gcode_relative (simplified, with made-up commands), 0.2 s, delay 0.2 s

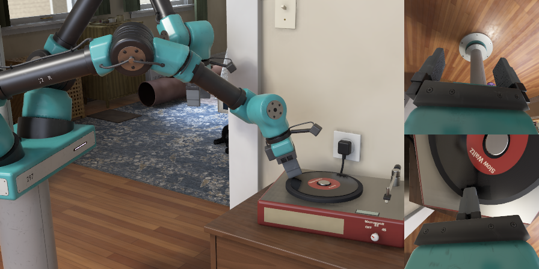R 852 30 101, 38 8 -92, 21 -98 0, 0. L 544 171 260, 0 0 -100, 0 -100 0, 94. Camera 1052 -1432 653, -29 91 -29, 96 29 -3

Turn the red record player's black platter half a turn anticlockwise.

T1 G91 G1 X8.9 Y-32.2 Z0.9 A0.0 B0.0 C0.0 S0.4
